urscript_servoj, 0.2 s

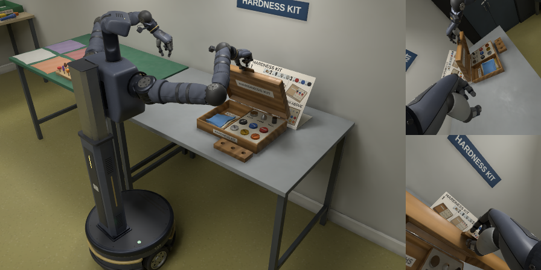R joints 117 74 -97 112 61 -59 43, 588 -360 357, 41 -9 -91, 91 5 40, 7, tips 15 31 125, 16 63 126, 6 43 75, -10 40 66, -22 39 59. L joints 116 46 -84 117 108 -66 6, 425 68 358, 10 4 -99, -37 93 0, 12, tips 15 -28 124, 15 -66 125, 7 -43 74, -10 -40 66, -21 -39 60. Torso joints 667. Base. Camera -859 -1468 1123, 60 59 -55, 69 -72 -1
servoj([2.0340, 1.2910, -1.6973, 1.9556, 1.0594, -1.0336, 0.7439]) # right
rq_move(235) # right
set_thumb([0.015, 0.031, 0.125]) # right
set_index([0.016, 0.063, 0.126]) # right
set_middle([0.006, 0.043, 0.075]) # right
set_ring([-0.010, 0.040, 0.066]) # right
set_little([-0.022, 0.039, 0.059]) # right
servoj([2.0286, 0.8078, -1.4710, 2.0503, 1.8829, -1.1585, 0.1090]) # left
rq_move(223) # left
set_thumb([0.015, -0.028, 0.124]) # left
set_index([0.015, -0.066, 0.125]) # left
set_middle([0.007, -0.043, 0.074]) # left
set_ring([-0.010, -0.040, 0.066]) # left
set_little([-0.021, -0.039, 0.060]) # left
set_torso([0.667])
set_base([0.000, 0.000, 0.0000])

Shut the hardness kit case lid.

servoj([2.0181, 1.3563, -1.6908, 2.0193, 1.0441, -0.9934, 0.7604]) # right
rq_move(238) # right
set_thumb([0.016, 0.032, 0.125]) # right
set_little([-0.021, 0.039, 0.059]) # right
set_thumb([0.015, -0.027, 0.124]) # left
set_index([0.015, -0.065, 0.125]) # left
set_middle([0.007, -0.044, 0.073]) # left
set_base([0.000, 0.000, 0.0003])
